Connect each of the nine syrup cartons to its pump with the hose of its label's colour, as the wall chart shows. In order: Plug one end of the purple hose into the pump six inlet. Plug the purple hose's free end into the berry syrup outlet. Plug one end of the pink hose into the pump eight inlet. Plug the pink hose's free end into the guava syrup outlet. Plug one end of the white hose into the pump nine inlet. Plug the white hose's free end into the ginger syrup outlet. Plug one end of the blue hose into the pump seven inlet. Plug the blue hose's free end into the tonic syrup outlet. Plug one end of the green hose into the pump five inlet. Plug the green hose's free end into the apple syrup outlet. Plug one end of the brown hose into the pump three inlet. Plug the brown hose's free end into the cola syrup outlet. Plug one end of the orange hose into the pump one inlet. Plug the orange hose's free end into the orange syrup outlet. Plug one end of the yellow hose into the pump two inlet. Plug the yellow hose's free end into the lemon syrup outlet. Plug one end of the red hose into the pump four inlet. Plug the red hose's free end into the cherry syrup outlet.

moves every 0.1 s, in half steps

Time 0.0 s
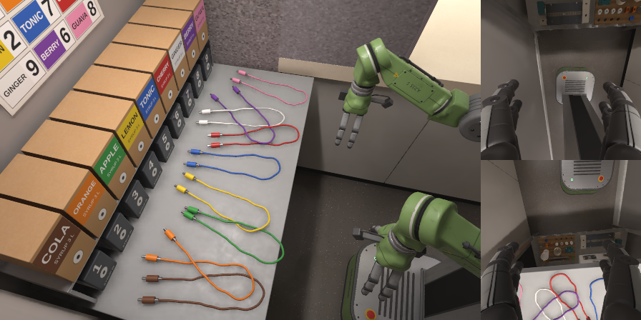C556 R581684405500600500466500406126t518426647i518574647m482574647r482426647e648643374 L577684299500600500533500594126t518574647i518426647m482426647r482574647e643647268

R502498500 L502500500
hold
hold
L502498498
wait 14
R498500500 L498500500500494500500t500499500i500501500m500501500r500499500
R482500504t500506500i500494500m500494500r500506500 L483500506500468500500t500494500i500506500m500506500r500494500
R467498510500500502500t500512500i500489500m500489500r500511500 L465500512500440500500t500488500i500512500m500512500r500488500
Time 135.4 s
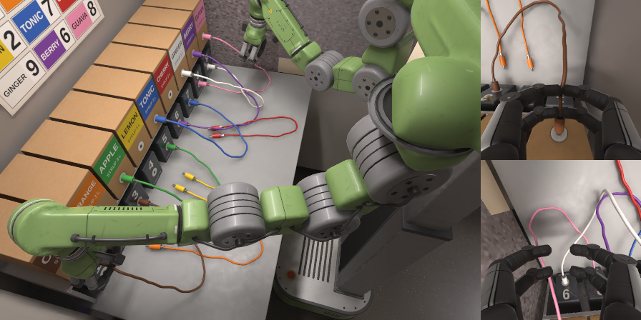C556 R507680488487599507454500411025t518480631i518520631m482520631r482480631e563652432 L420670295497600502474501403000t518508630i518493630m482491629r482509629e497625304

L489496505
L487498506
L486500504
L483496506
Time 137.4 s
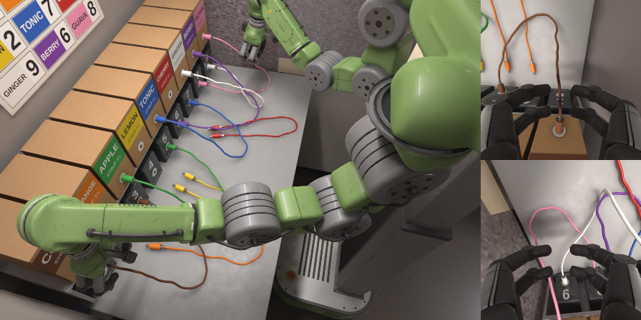C556 R507680488487599507454500411025t518480631i518520631m482520631r482480631e563652432 L430665293494600501477500403027t518521631i518478631m482479631r482521631e503625304

L589528521502492502500i500501500m500501500
L573554549500492502500t500499500
L555570566500492502500i500501500
L541578569500492502500
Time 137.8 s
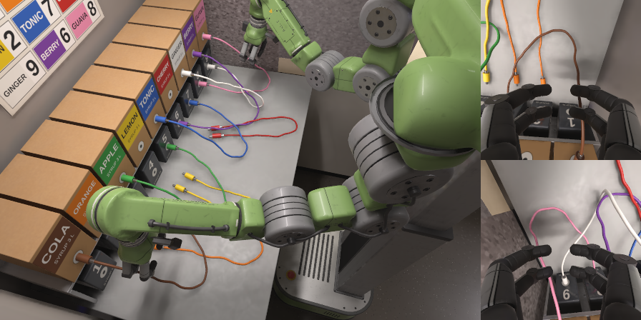C556 R508680488487599507454500411025t518480631i518520631m482520631r482480631e563652433 L444676304491600501483500401025t518520631i518480631m482480631r482520631e520638309

L532586561502494502500e543560523
L526594547502494502500e544554517
L522598533500492502500
L519594526500492504500
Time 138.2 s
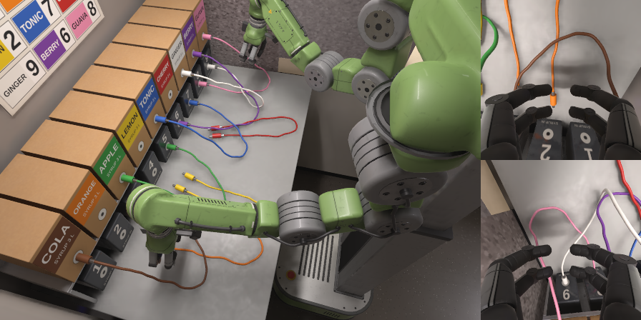C556 R507680488487599507454500411025t518480631i518520631m482520631r482480631e563653433 L448694313490599501488500401024t518520631i518480631m482480631r482520631e530651313

L519570524502494504500
L519544524
L510522517500498502500
L501510506
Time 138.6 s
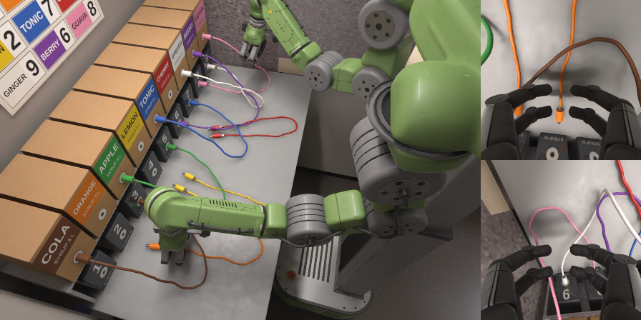C556 R507680488487599507454500411025t518480631i518520631m482520631r482480631e563653433 L451706318488599501491500400024t518520631i518480631m482480631r482520631e535657314

hold
L500500498
hold
hold
L480506500500502500500
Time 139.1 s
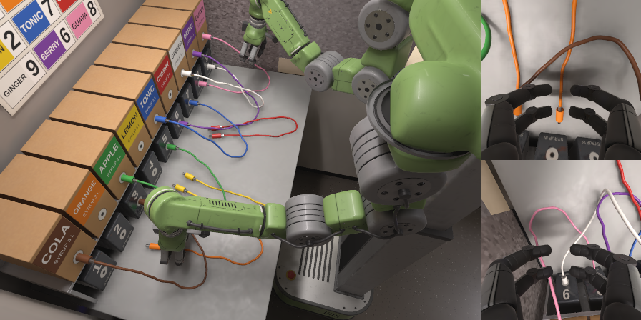C556 R507680488487599507454500411025t518480631i518520631m482520631r482480631e563653433 L451706318488599501491500400024t518520631i518480631m482480631r482520631e535657314

L460514503500504502500
L450526502
L452534502500502502500
L470534500500502502500
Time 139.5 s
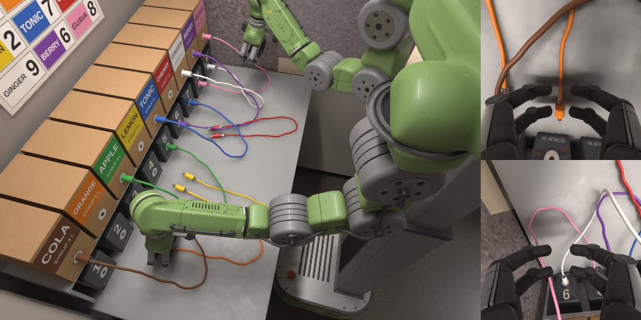C556 R507680488487599507454500411025t518480631i518520631m482520631r482480631e563653433 L441711319488599501489500401024t518520631i518480631m482480631r482520631e526657315

L490530499t500498500i500503500m500503500r500497500
L502518500t500496500i500505500m500505500r500495500
L504506500t500496500i500505500m500505500r500495500
Lt500496500i500505500m500505500r500495500
